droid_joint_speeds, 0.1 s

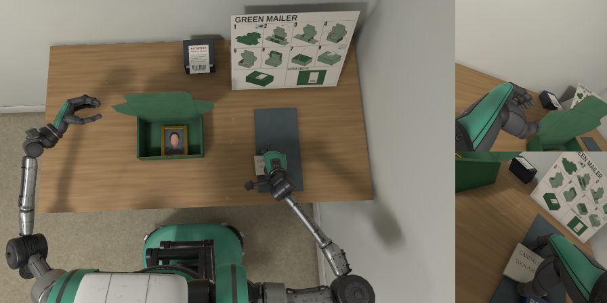R joints 48 95 -51 125 59 -45 44, 473 -351 820, 1 0 -100, 100 3 1, 71, tips 15 3 124, 24 88 125, 6 89 125, -10 40 60, -21 40 54. L joints 47 51 -21 88 104 -43 31, 651 227 984, 15 -94 -31, -99 -15 -3, 32, tips 15 -23 125, 21 -70 125, 4 -70 126, -13 -71 122, -28 -72 109. Torso joints 177. Base. Camera 324 -196 1928, 18 -1 -98, -3 -100 0

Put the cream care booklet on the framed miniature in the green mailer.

[0.03, 0.02, 0.05, 0.03, 0.08, -0.06, -0.03, 0.41, 0.000, 0.000, 0.000, 0.000, 0.000, 0.000, 0.000, 0.000, 0.000, 0.000, 0.000, 0.000, 0.000, 0.000, 0.000, 0.00, 0.00, 0.00, 0.00, 0.00, 0.00, 0.00, 0.67, 0.000, 0.000, 0.000, 0.000, 0.000, 0.000, 0.000, 0.000, 0.000, 0.000, 0.000, 0.000, 0.000, 0.000, 0.000, 0.000, 0.000, 0.000, 0.00]
